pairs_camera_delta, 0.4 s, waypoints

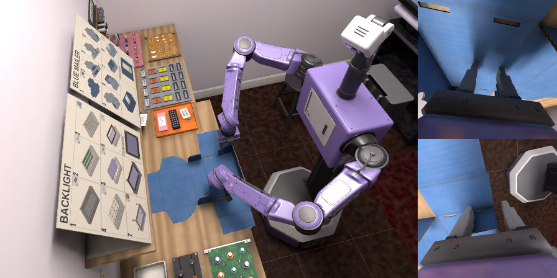R 94 38 1371, 6 57 82, 97 -22 9, 59. L 39 183 1294, -4 18 98, -97 21 -8, 41. Base. Camera 1184, -6 -57 -82

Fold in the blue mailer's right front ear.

R: position x=+22 y=+32 z=-24 rotation rx=-0.3 ry=+0.1 rz=+0.0 grip=+1 | L: position x=+1 y=+4 z=+6 rotation rx=-0.4 ry=+0.1 rz=-0.7 grip=+1 | base forward=+0 left=+0 turn_left=+0.0
